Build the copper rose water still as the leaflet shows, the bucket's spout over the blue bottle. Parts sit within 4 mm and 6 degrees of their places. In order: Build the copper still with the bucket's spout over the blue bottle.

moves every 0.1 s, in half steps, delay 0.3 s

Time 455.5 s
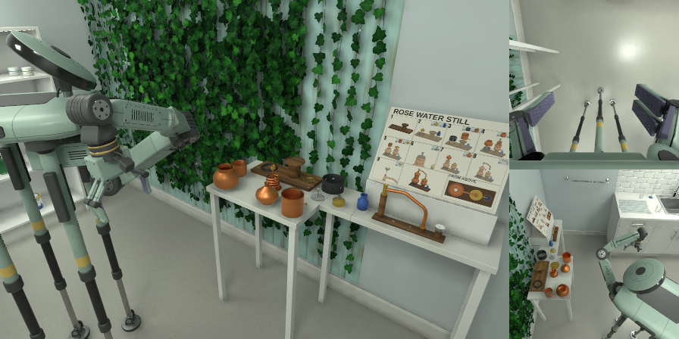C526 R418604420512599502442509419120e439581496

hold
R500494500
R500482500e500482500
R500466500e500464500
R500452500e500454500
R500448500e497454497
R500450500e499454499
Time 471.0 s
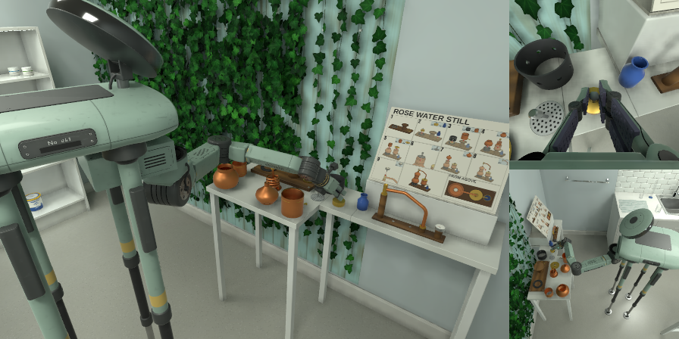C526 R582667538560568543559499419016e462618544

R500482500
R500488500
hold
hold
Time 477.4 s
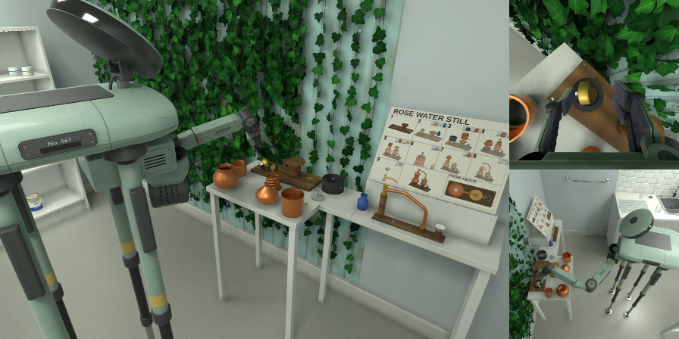C526 R509652620534583544592461502064e412617547

R493502501477474489500
R494502500476472487500
R494500500476472487500
R494500500479474487500
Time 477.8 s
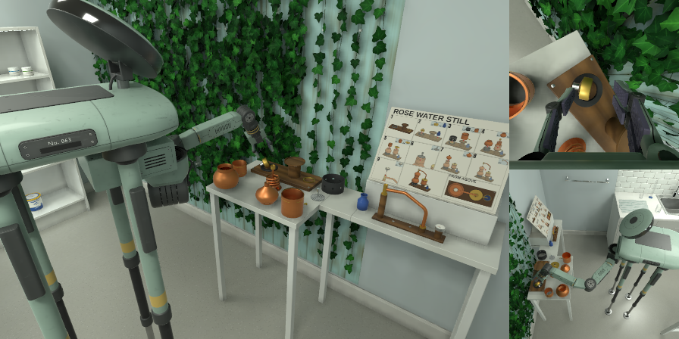C526 R507652620534587536585456528064e414618547

R494502500479474487500
R493502501476472487500
R494502503476472487500
R494500503477474489500
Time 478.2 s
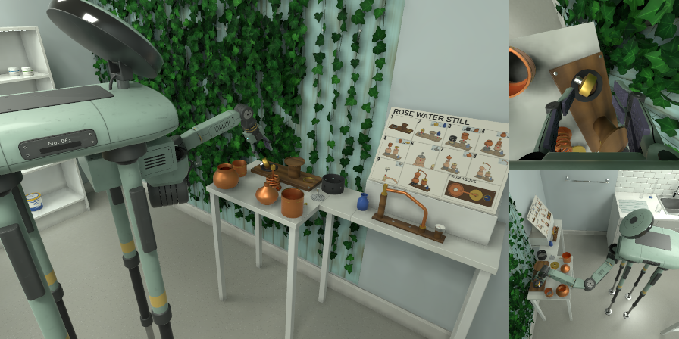C526 R506652620536589528573455552064e416619547

R494500500477474489500
R494502500477474486500
R494502500477472486500
R493502501476472487500
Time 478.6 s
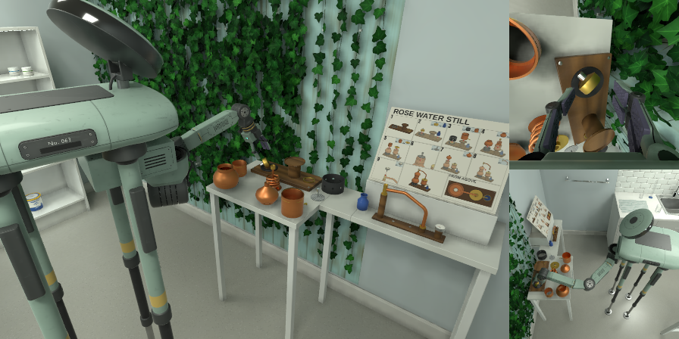C526 R504653620539590520555460573064e417620548

R493502501477474489500
R496502501476474487500
R493502501476472487500
R493504501476474487500
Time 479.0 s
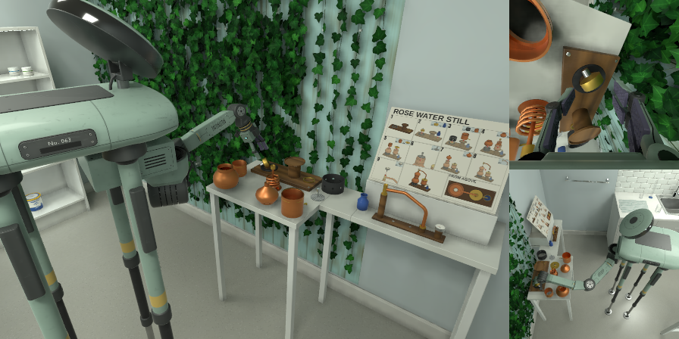C526 R503653620545588513535469588064e417622547

R493506501479474487500
R496506501480476489500
R499508501482478490500
R500514503487484493500
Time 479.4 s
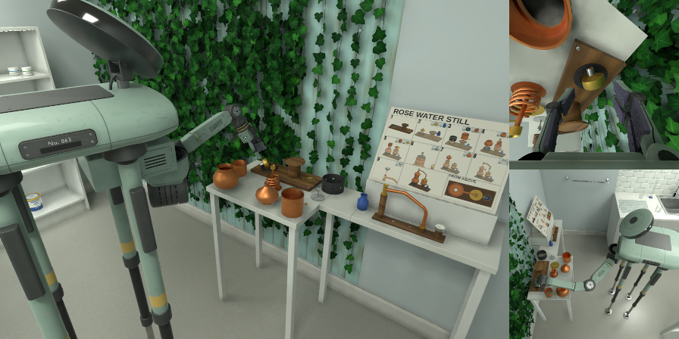C526 R502653621551585507514483598064e417624547

R503518503493492496500
hold
hold
hold
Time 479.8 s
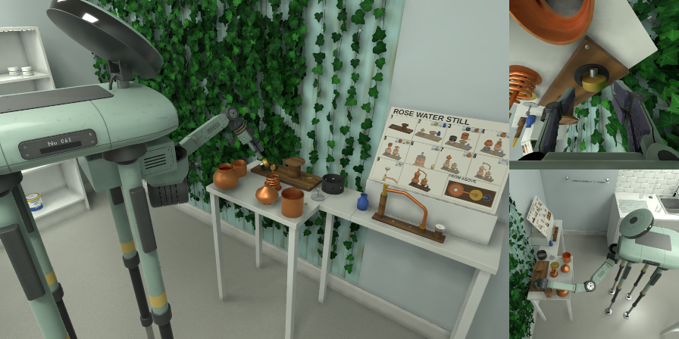C526 R501656621557582505498496600064e416627546

hold
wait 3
R504512499
R508522500500498500500
R513532498
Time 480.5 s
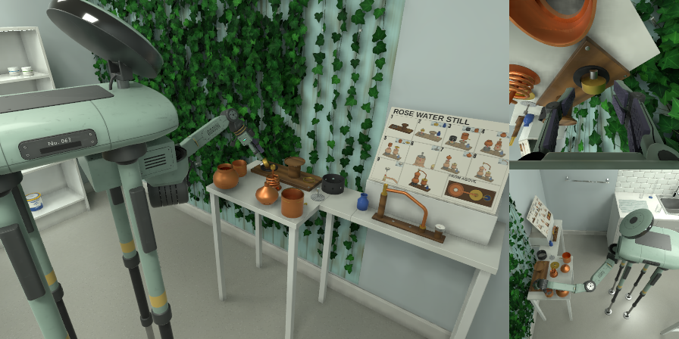C526 R502657621557582505497497600064e416628546

R514534500500498500500
R514534500
R510528501
R508522500
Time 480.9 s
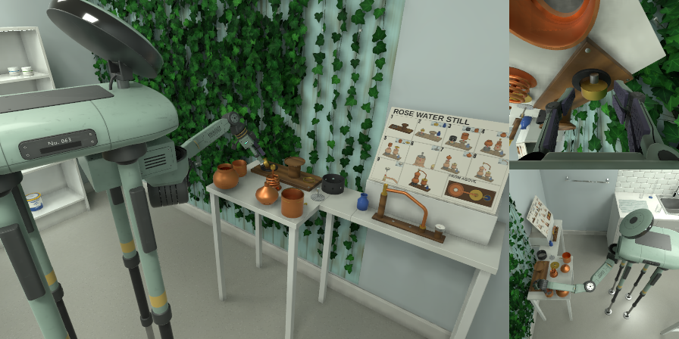C526 R504662621557582505496497600064e417630546

R507518501
R504510501
hold
hold
